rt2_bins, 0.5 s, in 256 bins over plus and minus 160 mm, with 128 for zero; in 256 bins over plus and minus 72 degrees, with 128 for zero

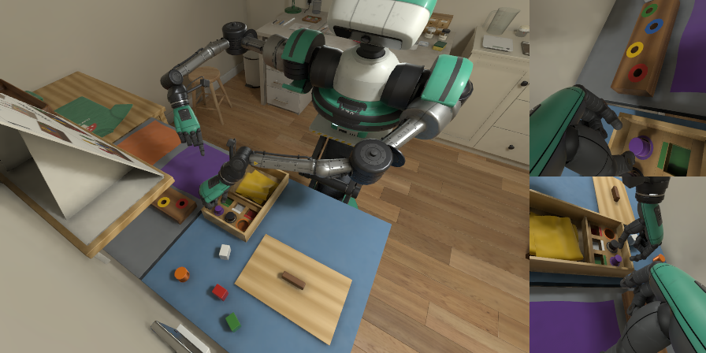R 378 -439 949, 0 -1 -100, 56 83 -1, 69, tips 15 -11 123, 15 103 125, 6 43 78, -10 40 71, -21 38 63. L 510 -271 866, 1 -1 -100, -70 71 -1, 18, tips 15 -24 124, 15 -70 126, 7 -43 74, -10 -40 66, -22 -39 59. Base. Camera 794 120 1534, -53 -35 -77, -52 85 -3

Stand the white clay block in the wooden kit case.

0 135 136 125 128 128 125 114 128 139 129 128 119 129 128 129 126 128 128 126 128 128 128 128 129 139 128 128 128 207 128 128 128 128 128 128 128 128 128 128 128 128 128 128 128 128 128 128
